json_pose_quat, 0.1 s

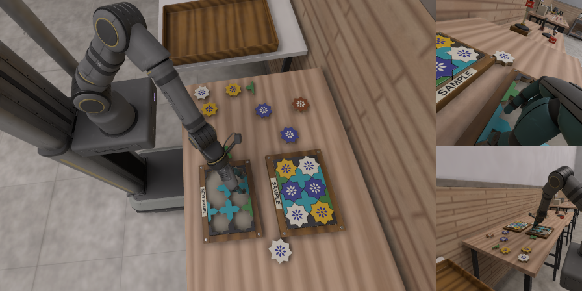R 479 -283 894, 45 1 -89, 1 -100 -1, 19, tips 13 17 105, 13 62 106, 6 36 56. Base. Camera 445 -450 1586, -4 41 -91, 99 -9 -8
{"arm": {"position": [0.479, -0.283, 0.894], "rotation": [0.006, -0.973, -0.004, -0.232], "gripper": 0.019, "thumb": [0.013, 0.017, 0.105], "index": [0.013, 0.062, 0.106], "middle": [0.006, 0.036, 0.056]}, "base": [0.000, 0.000, 0.000]}

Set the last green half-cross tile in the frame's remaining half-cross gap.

{"arm": {"position": [0.487, -0.251, 0.911], "rotation": [0.024, -0.966, -0.063, -0.249], "gripper": 0.021, "thumb": [0.012, 0.016, 0.105], "index": [0.013, 0.063, 0.106], "middle": [0.005, 0.036, 0.061]}}
